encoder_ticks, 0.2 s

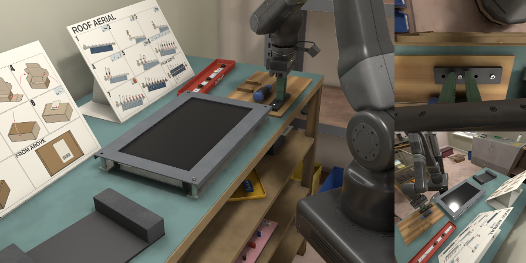R joints -2 36 92 0 53 -43, 530 -46 30, 0 1 -100, -70 71 0, 15. Torso joints 354. Base. Camera -507 599 549, 83 -30 -47, -36 -93 -4
2023,2453,3091,2053,2646,1562,15,354,0,0,2048

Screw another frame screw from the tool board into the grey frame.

2023,2454,3090,2053,2647,1561,12,354,0,0,2048
